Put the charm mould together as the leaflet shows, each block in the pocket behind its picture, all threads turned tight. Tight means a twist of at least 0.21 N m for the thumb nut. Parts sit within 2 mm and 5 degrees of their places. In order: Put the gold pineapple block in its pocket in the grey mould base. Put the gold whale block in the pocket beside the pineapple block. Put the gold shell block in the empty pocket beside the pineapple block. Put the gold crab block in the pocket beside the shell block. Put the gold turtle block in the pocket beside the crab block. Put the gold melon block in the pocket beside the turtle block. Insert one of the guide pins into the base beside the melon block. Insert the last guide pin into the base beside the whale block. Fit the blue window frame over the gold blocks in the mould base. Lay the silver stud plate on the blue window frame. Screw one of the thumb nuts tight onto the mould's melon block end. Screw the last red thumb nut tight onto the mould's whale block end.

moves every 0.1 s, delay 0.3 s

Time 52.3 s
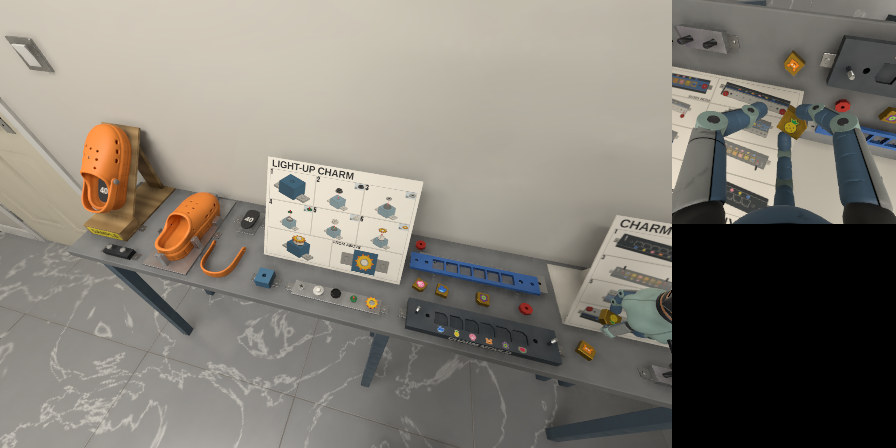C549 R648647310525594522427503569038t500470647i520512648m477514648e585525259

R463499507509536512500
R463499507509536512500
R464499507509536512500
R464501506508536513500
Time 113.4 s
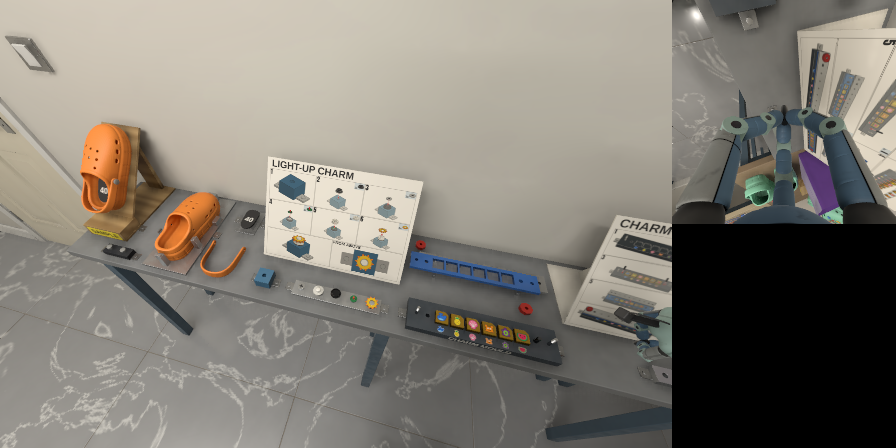C549 R651649302527594520576466555005t500490646i510506646m491505646e586525257

R442501516500491503500
R442501516500491502500
R440500517501491503500
R440500517501491503500
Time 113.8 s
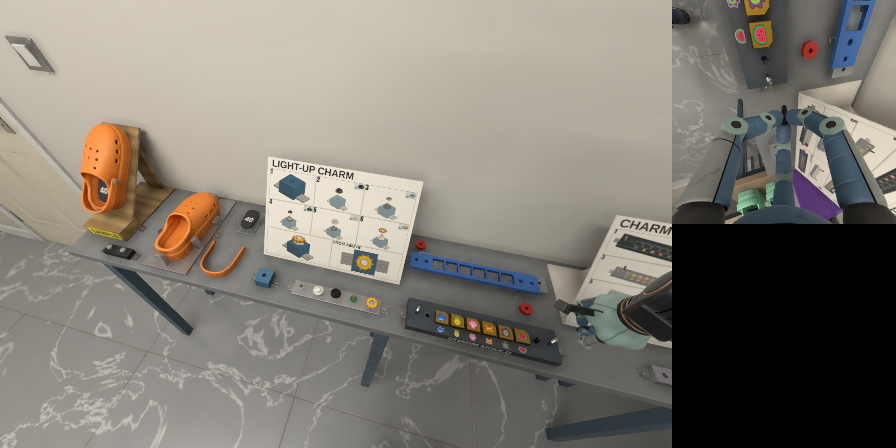C549 R625649309521595524569468565005t500490646i510506646m491505646e575520257

R442501517500491503500
R442502517500492504500
R441504517500492504500
R440508518497492504500
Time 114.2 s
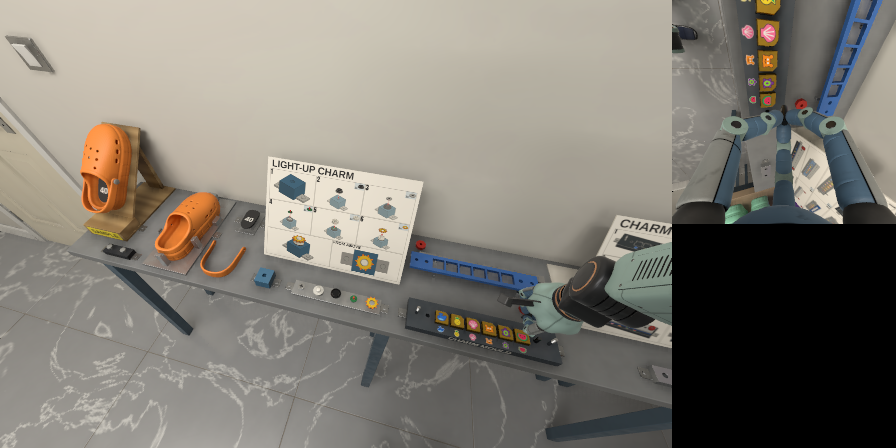C549 R602649316516595527562469573005t500490646i510506646m491505646e568518257

R443514518492493505500
R447523518483494506500
R455530516479495506500
R472532510485496504500
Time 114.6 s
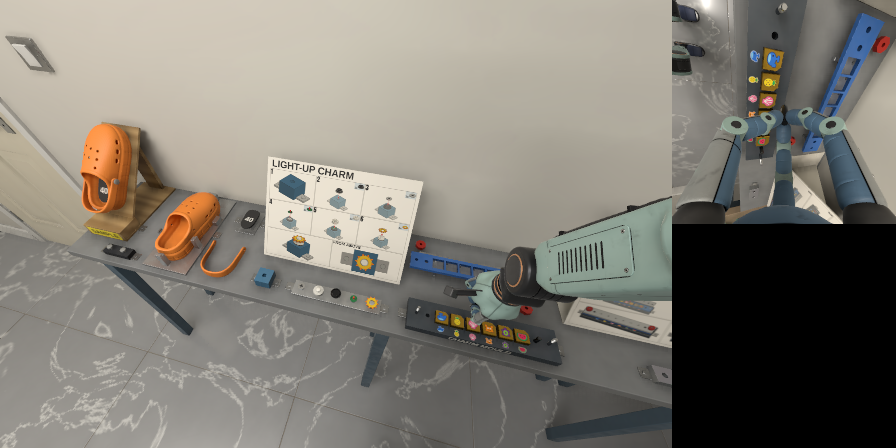C549 R573653324507597523553477581005t500490646i510506646m491505646e559519263

R488528504492498502500
R497515501
hold
hold
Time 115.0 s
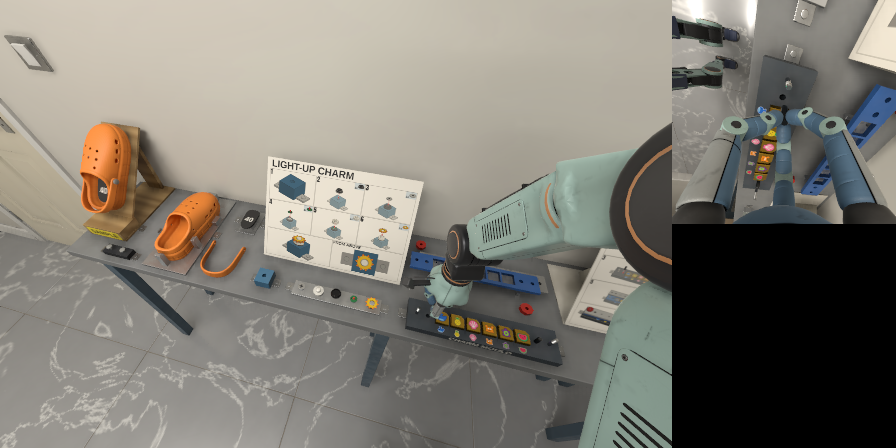C549 R560664327501600502549498587005t500490646i510506646m491505646e557528277

hold
R500500500
R499501499
R498502499
R499504499
R500504500
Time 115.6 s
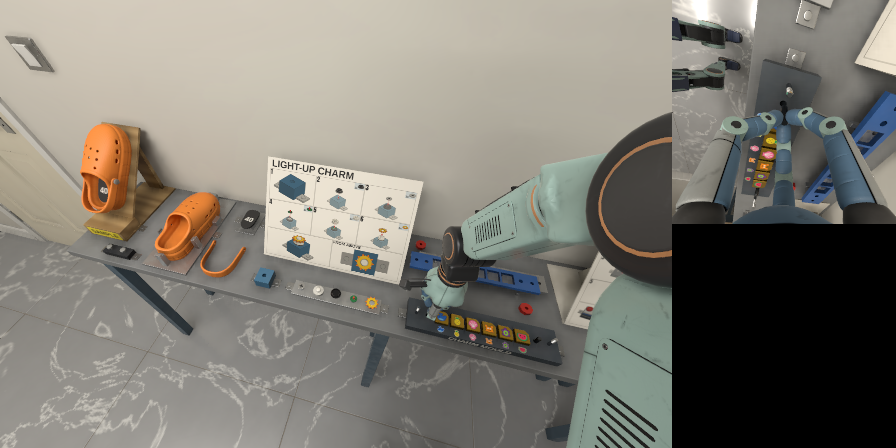C549 R559667328500600500549500587005t500490646i510506646m491505646e557531281

R500504500
R500504500
R500504500
R500504500
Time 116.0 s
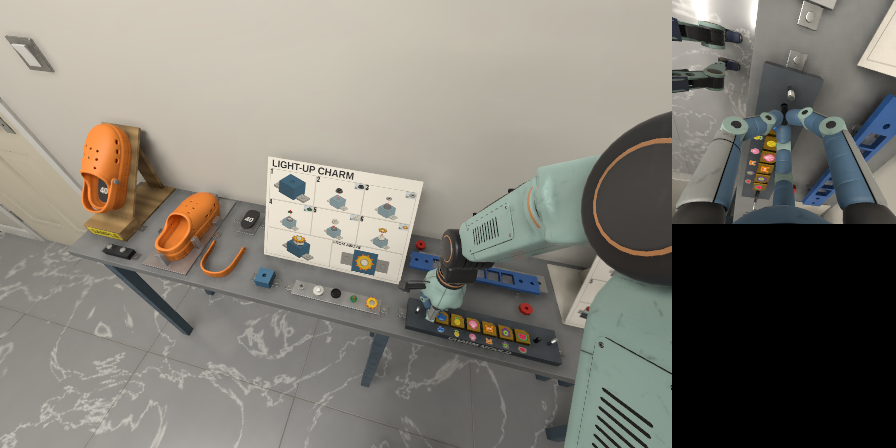C549 R559668328500600500549500587005t500490646i510506646m491505646e557532281

R500505500
R500505500
R500505500
R500505500
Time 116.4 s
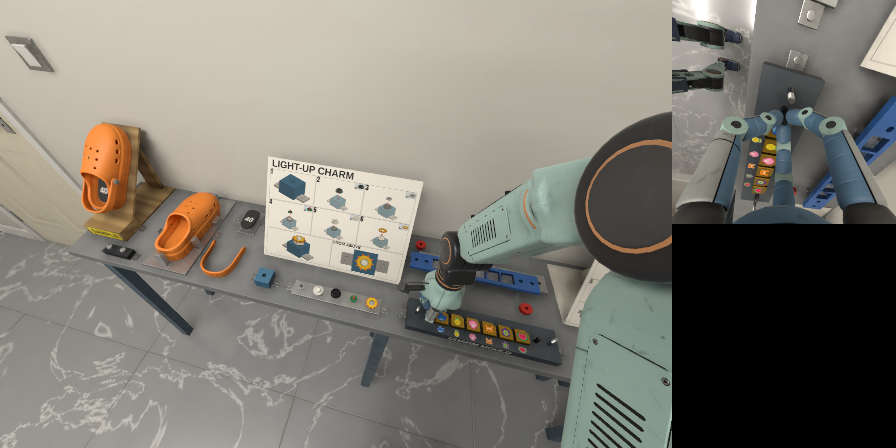C549 R559670328500600500549500587005t500490646i510506646m491505646e557533283

R500505500
R500504500
hold
hold
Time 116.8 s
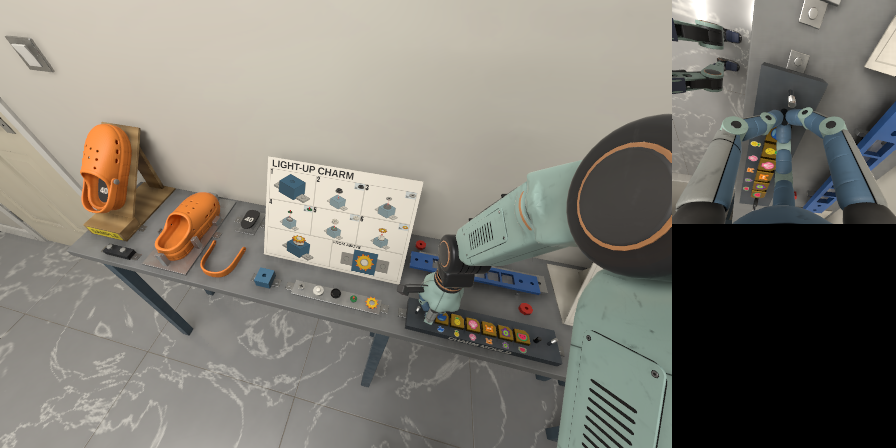C549 R559672328500600500549500587005t500490646i510506646m491505646e557534284

Rt500508496i488493493m512494493
Rt500504498i495497497m505497497
Rt500499500i501500500m499500500
Rt500497500i502501500m498501500
Rt500496500i504502500m496502500
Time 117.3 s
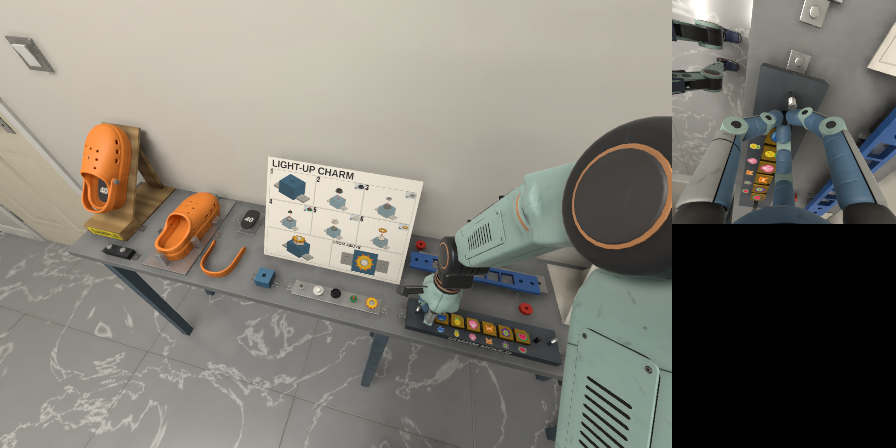C549 R559673328500600500549500587005t500490646i510506646m491505646e557535285

Rt500487500i511507500m488507500
Rt500477500i521512500m479513500
Rt500470500i528516500m471517500
Rt500475500m471517500
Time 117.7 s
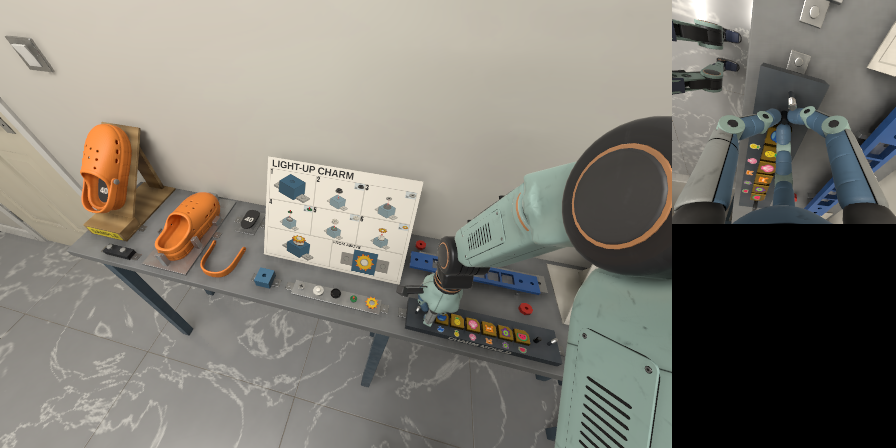C549 R559673328500600500549500587016t500484646i515508646m486507646e557535285

R500501500m476514500
Rm482510499
Rm488507499
Rm502499500
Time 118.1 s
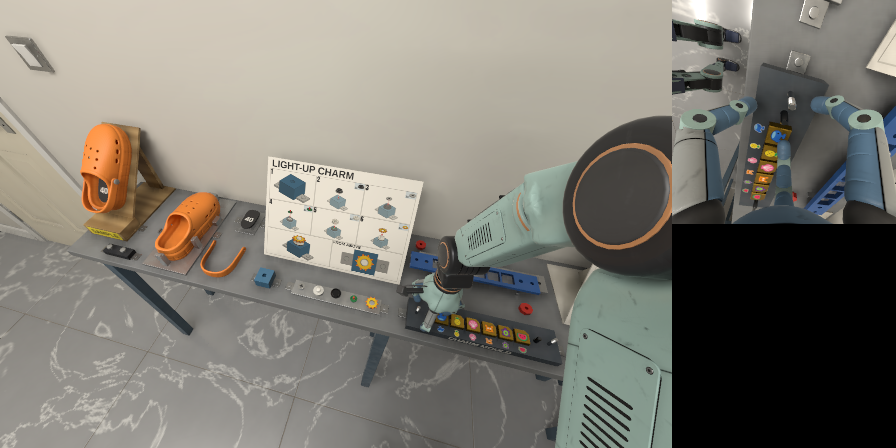C549 R559673328501600500549499587074t500455647i539522647m461522646e557535285

Rm505497501
R500499500m506496501
R500498500m505497501
R500496500
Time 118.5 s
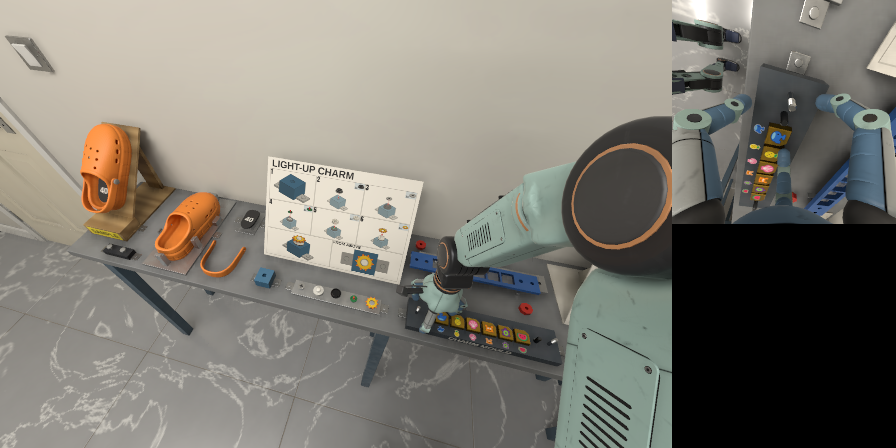C549 R559673328501600500549499587086t500451646i542524646m451528645e557535285

R502487501500499500500
R504477503
R512478510505498499500
R523487520511496499500
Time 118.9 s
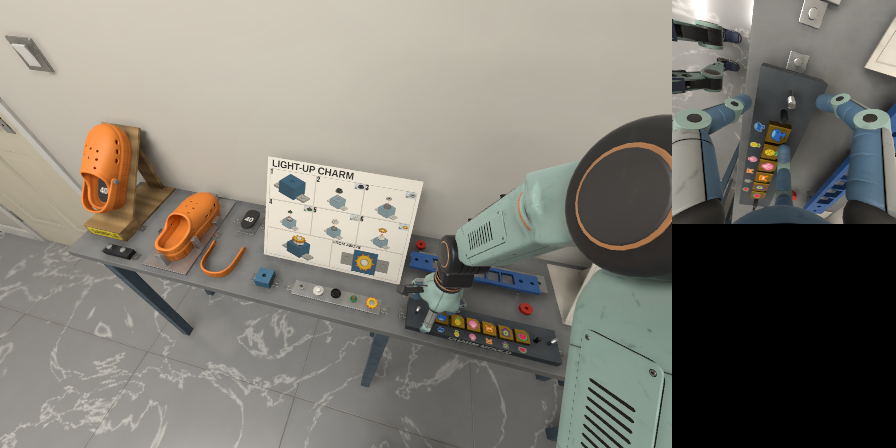C549 R559672328500600500549499587082t500451646i542524646m457525647e557534284

R531495525516495497500
R533499527518495495500
R532500527515494495500
R532501527509493495500
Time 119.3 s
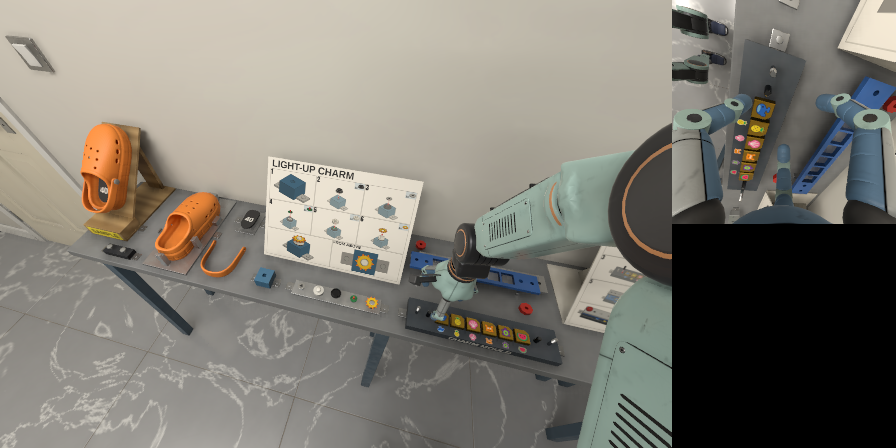C549 R567664334502599512545489589082t500451646i542524646m457524647e559530279

R533501529500494496500
R534501530490494499500
R533502530484494502500
R532505531482494503500
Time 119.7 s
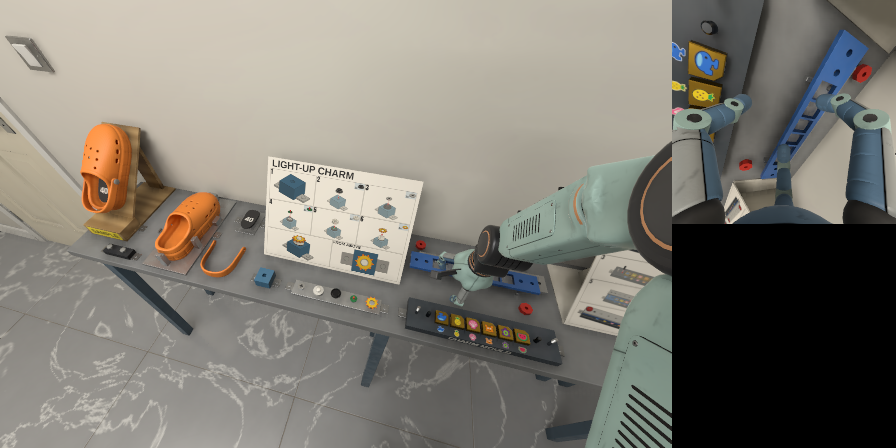C549 R581664346506596529535471589082t500451646i542524646m457524647e564531280

R526510525486496503500
R518516516492497502500
R509513508
R503505503
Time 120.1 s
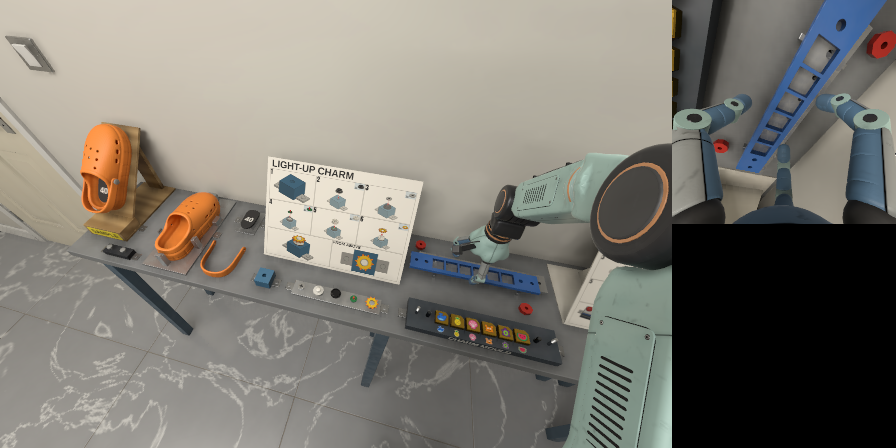C549 R595665359502600506527494596082t500451646i542524646m457524647e572544290

R500500500
hold
hold
R500504501
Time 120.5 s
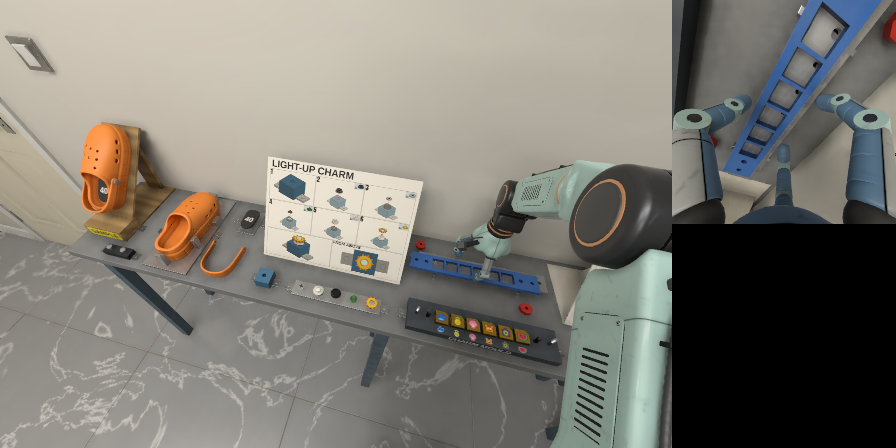C549 R599670362500600502526498597082t500451646i542524646m457524647e576553296

R500509502
R500511501
R500510500
R500508500
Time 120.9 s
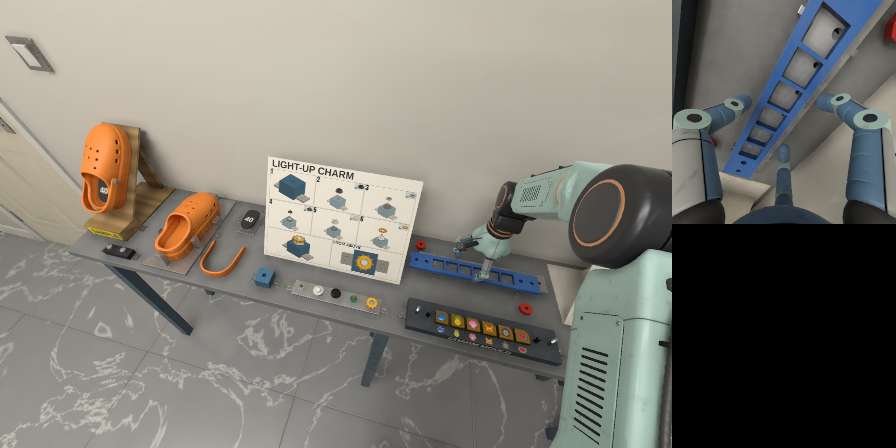C549 R599671362500600502526498597082t500451646i542524646m457524647e576554296

R500505500
R500503500
hold
hold
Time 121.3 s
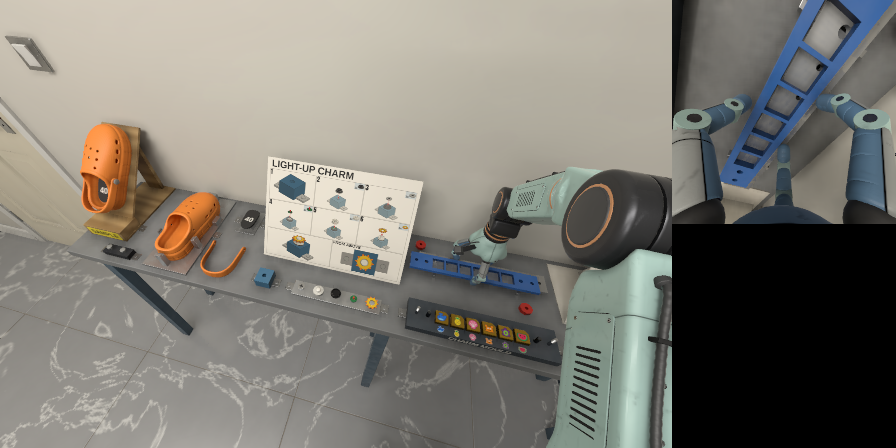C549 R599675362500600502526498597082t500451646i542524646m457524647e576557298

Rt500504500
Rt500515501
Rt500515501
Rt500515501
Rt500516499
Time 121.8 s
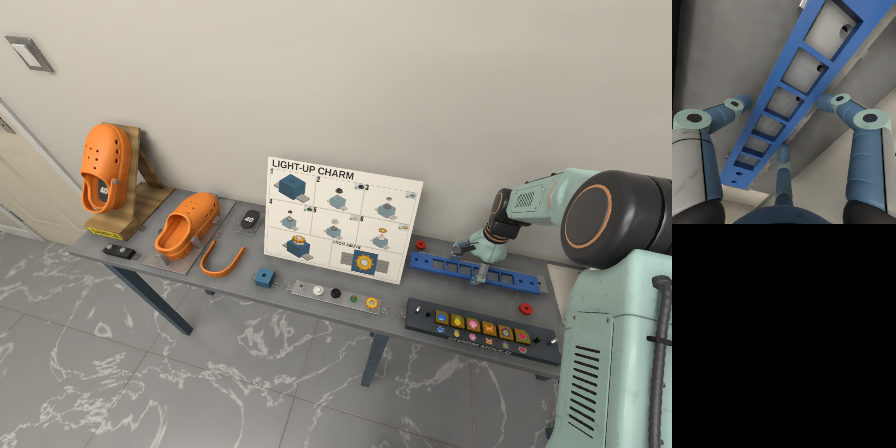C549 R599675362500600502526498597081t500452646i542524646m457524647e576557298

Rt500517498
Rt500515498i500496500m500496500
Rt500513498i499494500m500493500
Rt500511498i499492500
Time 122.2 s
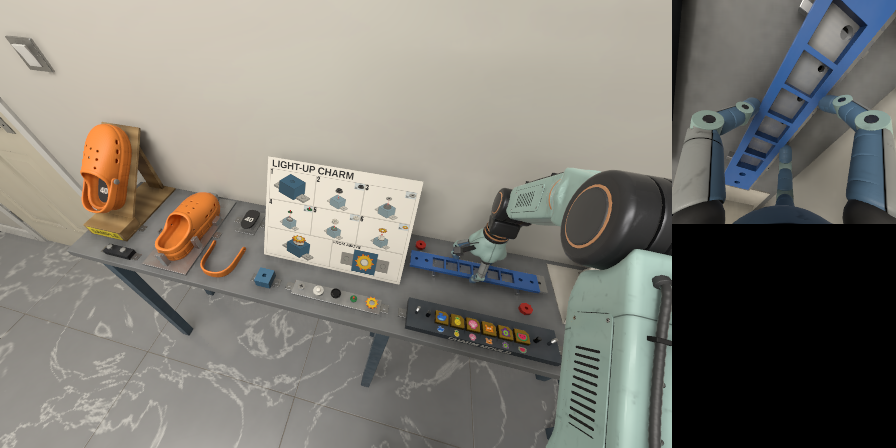C549 R599675362500600502526498597077t500462649i543528646m457528647e576557298

Rm501492500
hold
hold
R500498500
R500494500
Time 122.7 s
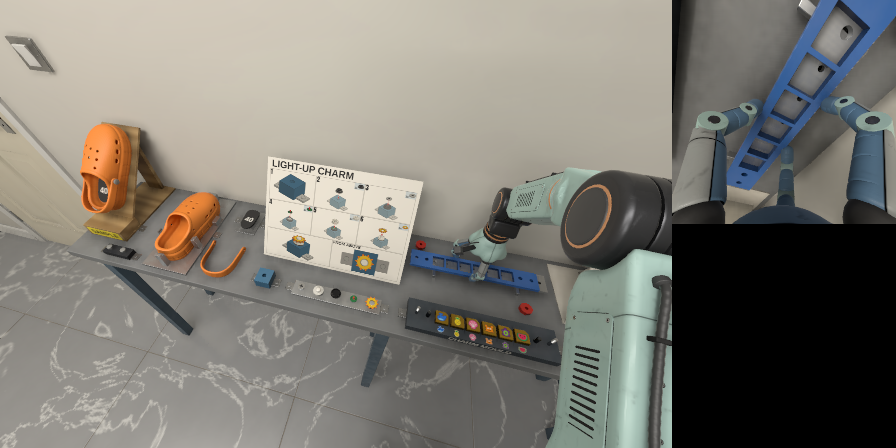C549 R599675362500600502526498597077t500465649i543530646m457530647e576557298

R500488500
R500482499
R499477494
R498475486
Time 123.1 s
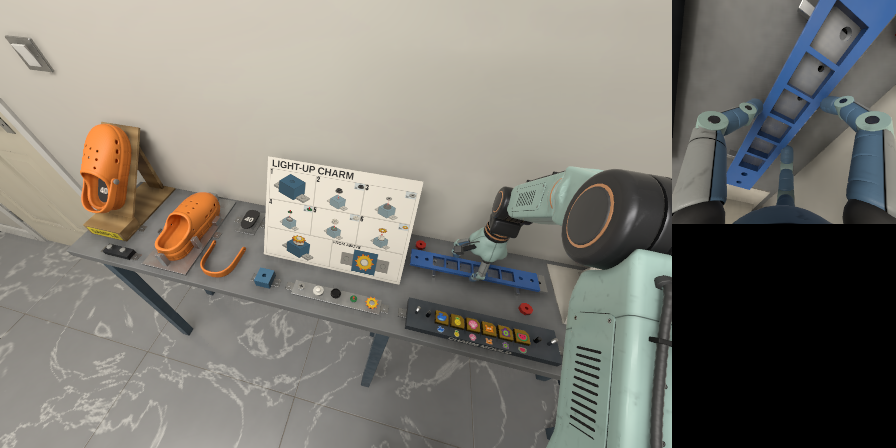C549 R599674362500600502526498597077t500464650i543529646m457530647e576556298

R496480475
R494486466499500500500
R493492461
R493496461
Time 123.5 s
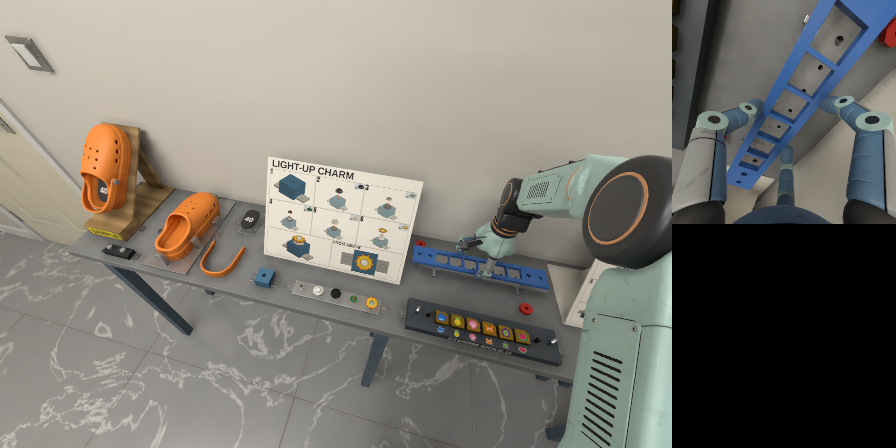C549 R598664357500600502526498597077t500464650i543529646m457530647e575549293

R493497461
R493498462499500501500
R492500461
R492501462
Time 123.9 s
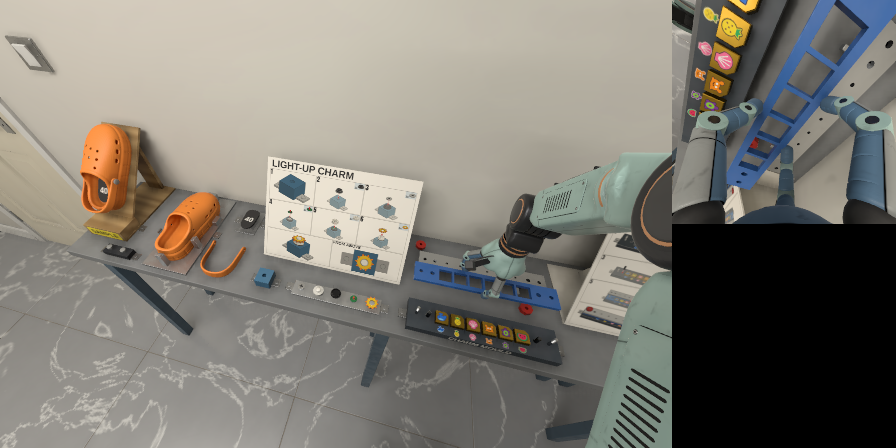C549 R595662341501600502526498597077t500464650i543529646m457530647e573538284

R494505469
R496508478
R498505489
R500501497
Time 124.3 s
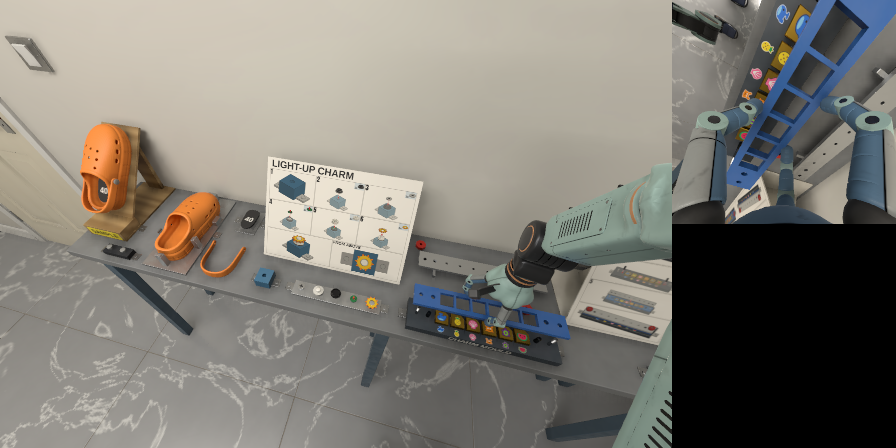C549 R591662324500600502526498597077t500464650i543529646m457530647e571530277

hold
hold
hold
R500500501499500500500
R500501501498500500500
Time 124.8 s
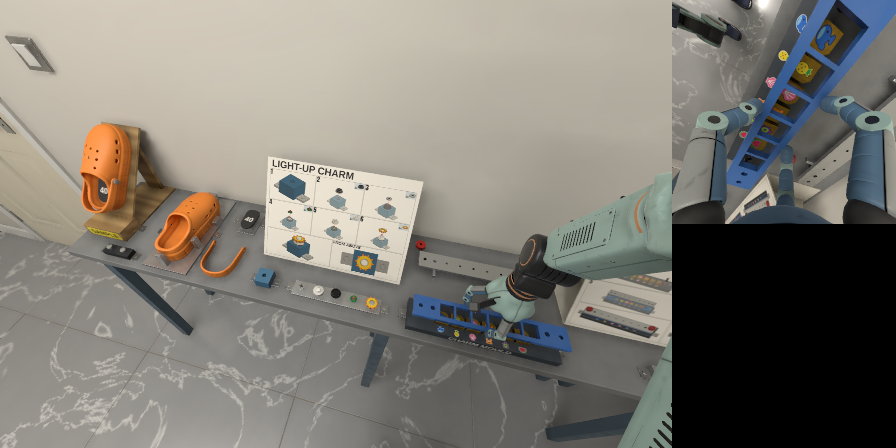C549 R591665320500600501526499597077t500464650i543529646m457530647e571530275

R500502501
R500502500
R500502500
R500503500
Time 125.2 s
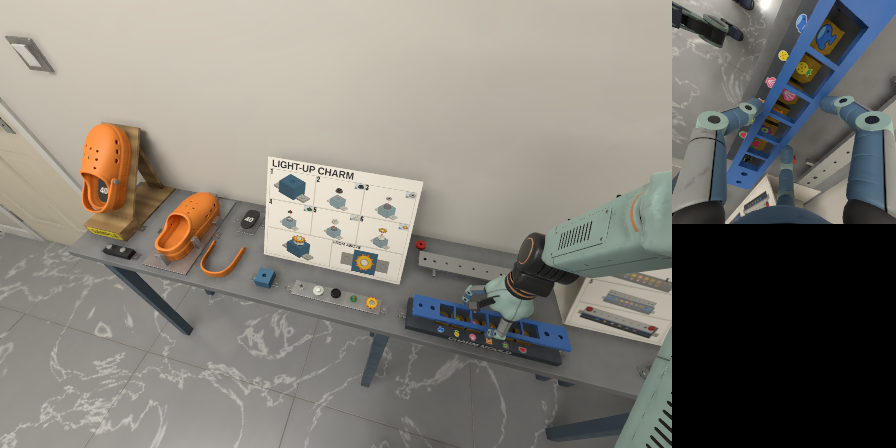C549 R591665320500600499526501597077t500464650i543529646m457530647e571530276

R499504500
R499504500
R500505499
R500505499
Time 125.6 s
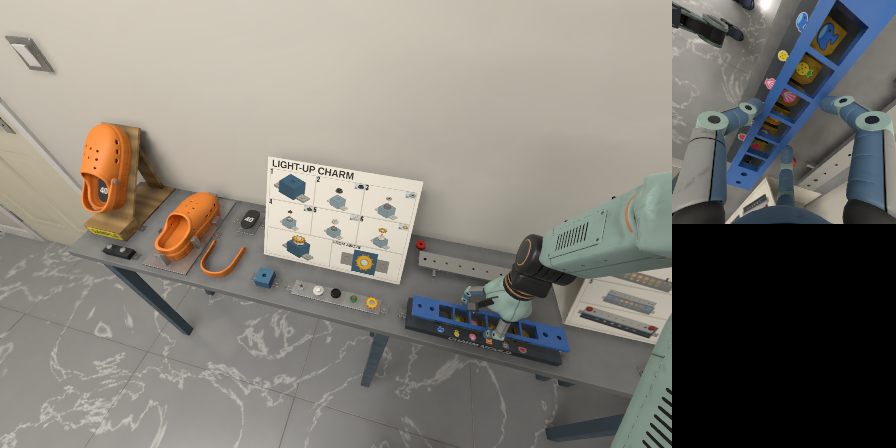C549 R591667320500600499526501597077t500464650i543529646m457530647e572531277

R500505500
R500504500
R500504500
R500505500
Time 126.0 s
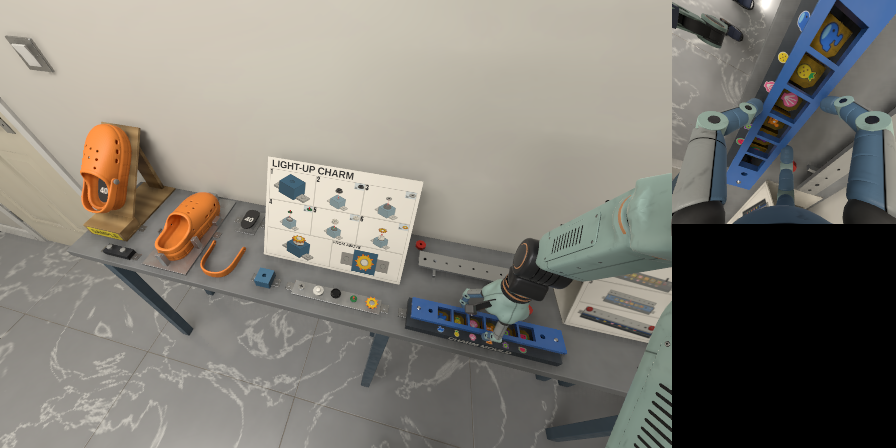C549 R590669320500600499526501597077t500464650i543529646m457530647e572533279

R500505500
R500504500
R500504500
R500504500
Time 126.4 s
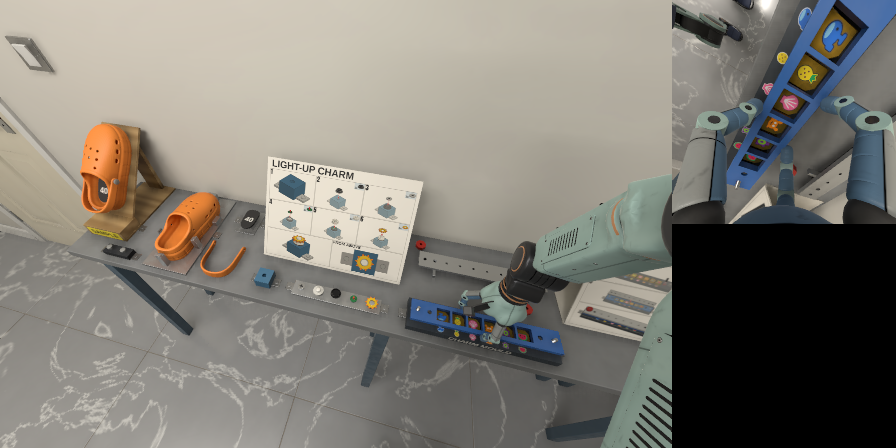C549 R590672320500600499526501597077t500464650i543529646m457530647e573534281

R500503500
R500502500
hold
hold
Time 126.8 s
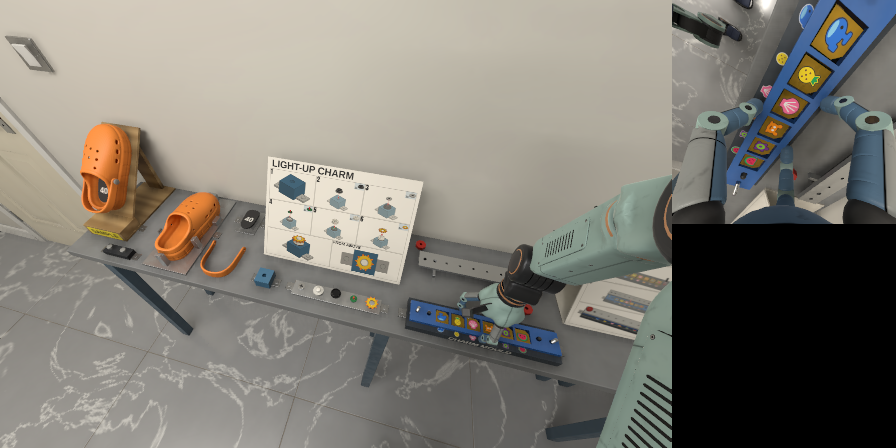C549 R591674320500600499526501597077t500464650i543529646m457530647e574536282

Rt500509498i498495500m501495500
R500500501t500503499i500498500m500498500
R500500502t500499500i501500500m499500500
R500499502t500497500i503501500m497502500
R501498501t500496500i505503500m495503500
R501495501t500479497i514506500m487505500
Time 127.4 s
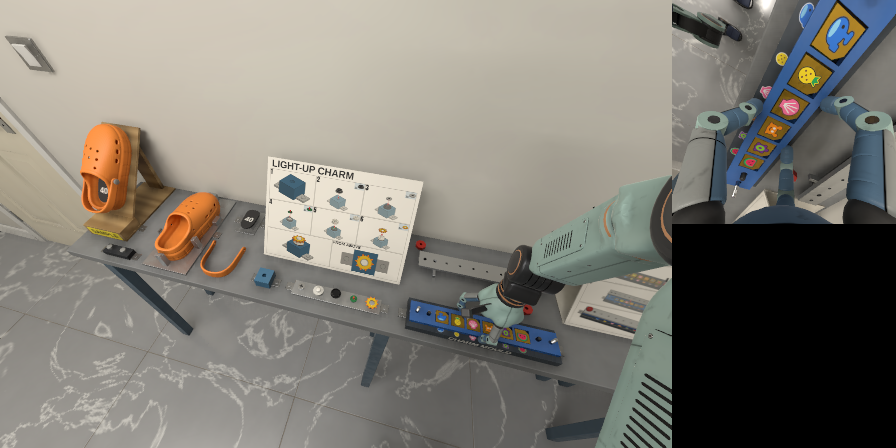C549 R591675320500600499526501597077t500464650i542530646m457530647e574536282

R501484504501500500500t500478496i510502500m491502500
R504476511503500499500t500488497i504499500m496498500
R510481528511500496500t500500499i496495500m503496500
R516491545519500493500t500504500i493495500m506495500
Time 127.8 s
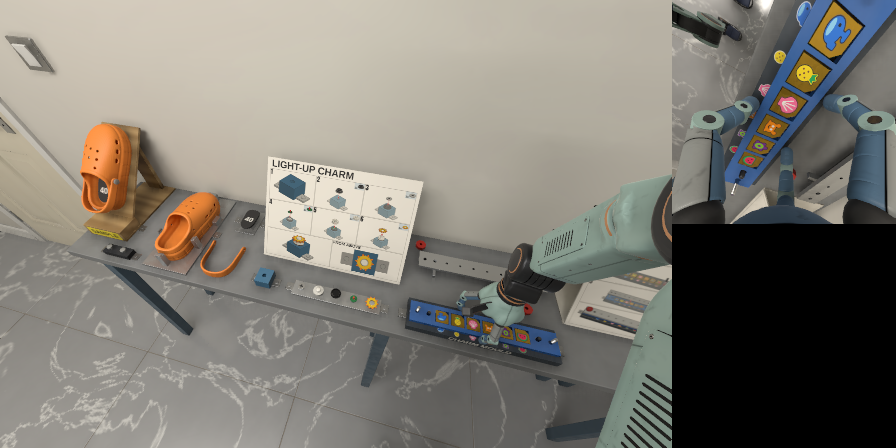C549 R591673321500600499526501597099t500450649i551533647m449533647e573534280

R519498554517500494500t500503500i494496500m506496500
R520500556509500497500
R519503555495500502500
R518507552484500506500
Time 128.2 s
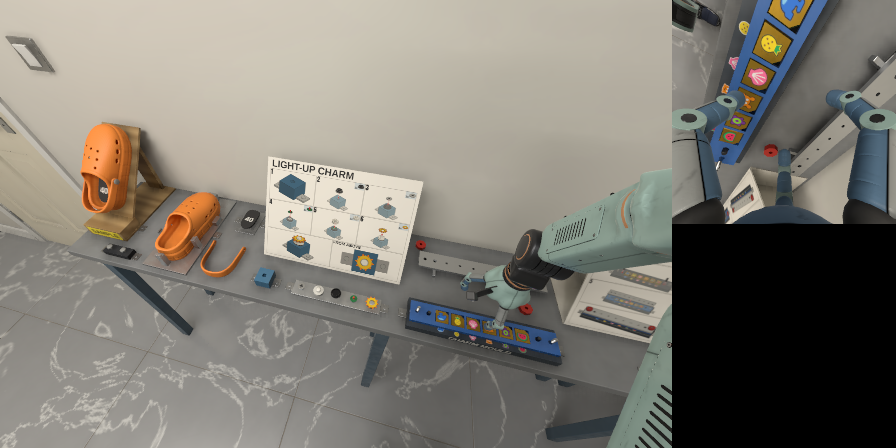C549 R595666333505599515525484595099t500444647i550530647m450530647e572532279

R514512540485500506500i500499500
R508518524492500503500
R504514512497500501500
R501506504
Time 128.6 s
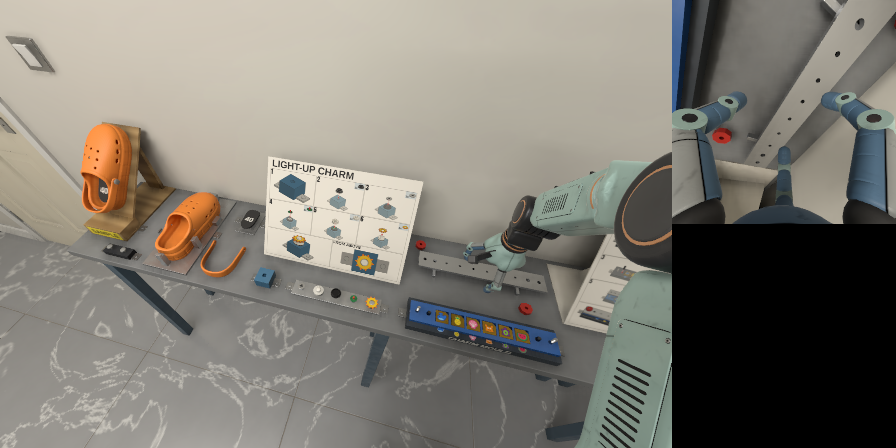C549 R604668358502600507526493596093t500446646i547528647m453528647e578552294

hold
R500500500
Rt500502500i498499500m501499500
R501503502t500505500i496498500m503497500
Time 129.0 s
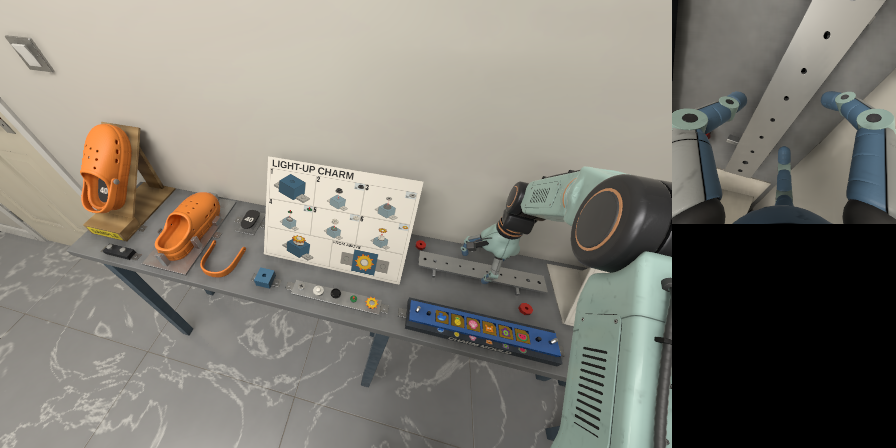C549 R606672363500600502526499597093t500446646i547527647m453528647e580558297

R501508503i496498500
R500511503t500501500
R500510502t500507500i490494499m509495499
R500508500t500501500i498499500m502499500
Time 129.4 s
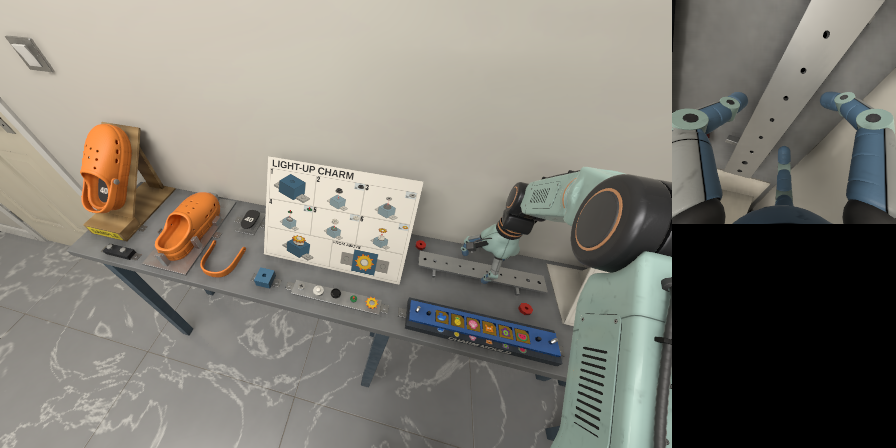C549 R606673363500600502526498597090t500447646i546526647m454527647e580558298

R500505500i501500500m500501500
R500503500m497502500
hold
Ri501501500
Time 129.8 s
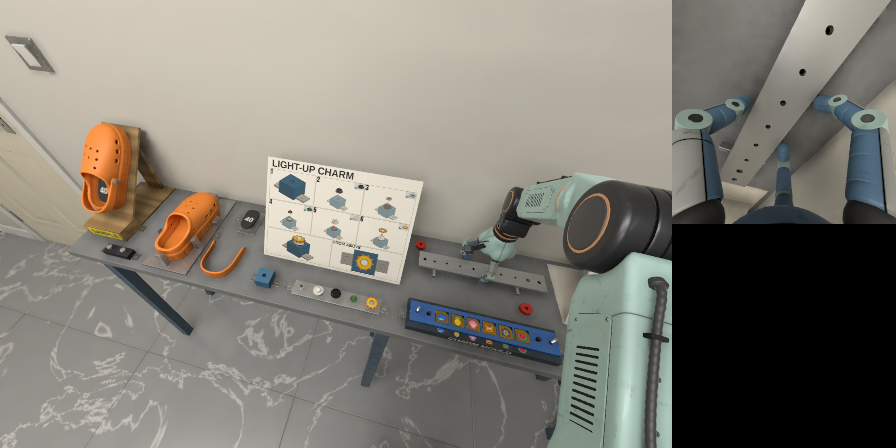C549 R606677364500600502526498597076t500453647i539522646m460523647e580561299

hold
Rt500504500
Rt500515501
Rt500515501
Rt500515501
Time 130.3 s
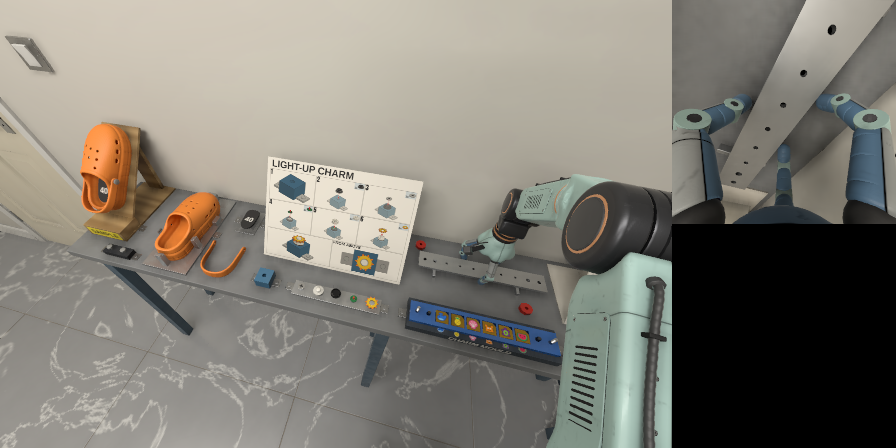C549 R606678364500600502526498597082t500451646i542524646m457525647e580562299

Rt500516500
Rt500517498
Rt500515498i500495500m501496500
Rt500512498i499493500m501493500
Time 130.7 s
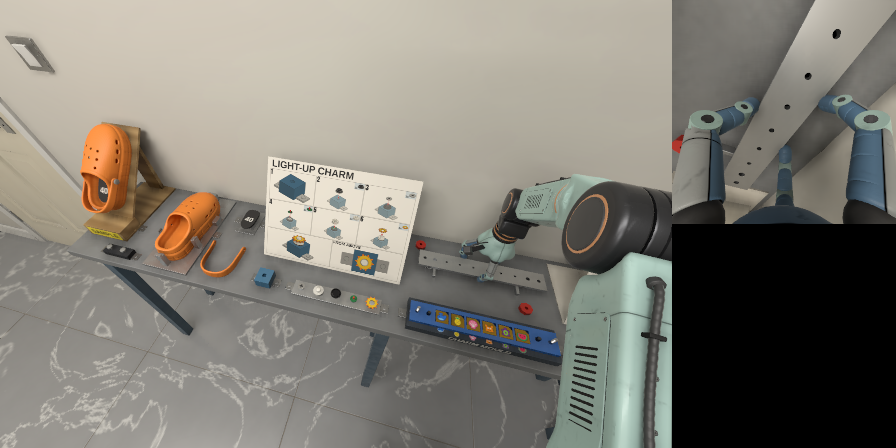C549 R606678364500600502526498597077t500461649i543527646m457527647e580562299

hold
hold
R500498499
R500494499
R500488500
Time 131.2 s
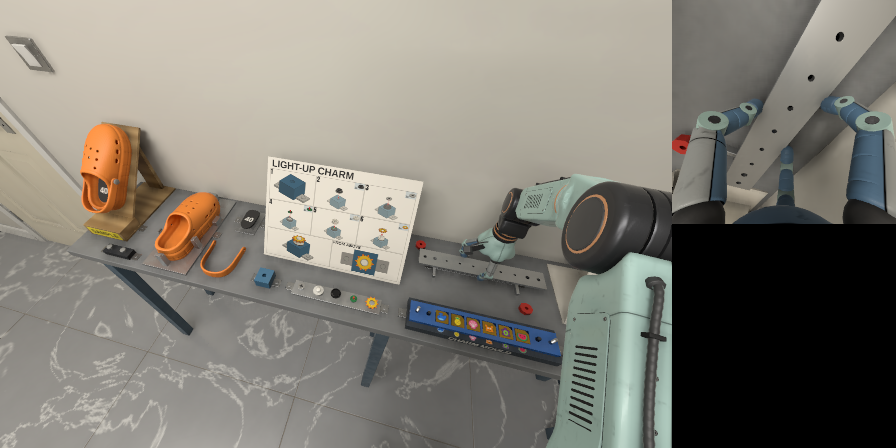C549 R606678364500600502526498597077t500465650i543530646m457530647e580562299

R500481500
R498476494
R495472486
R491475475
